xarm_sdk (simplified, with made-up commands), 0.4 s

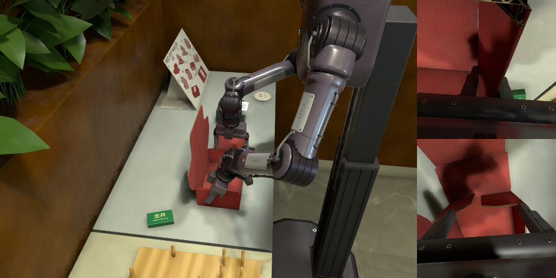R 340 -91 92, -2 0 -100, -99 15 2, 107. L 394 136 39, 42 -1 -91, 3 100 0, 25. Base. Camera 240 1082 1027, 13 -79 -60, -99 -15 -2
right.set_servo_cartesian([339.6, -90.6, 91.5, 178.6, -0.5, -98.6])
right.set_gripper_position(827)
left.set_servo_cartesian([394.4, 135.9, 39.5, -179.9, 25.1, 178.5])
left.set_gripper_position(192)
base.move(0.0, 0.0, 0.0)

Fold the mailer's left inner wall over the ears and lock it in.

right.set_servo_cartesian([339.8, -90.6, 90.6, 178.4, -0.5, -98.6])
left.set_servo_cartesian([393.7, 134.9, 38.6, -180.3, 25.0, 178.3])
left.set_gripper_position(71)
base.move(-0.1, 0.0, 0.0)
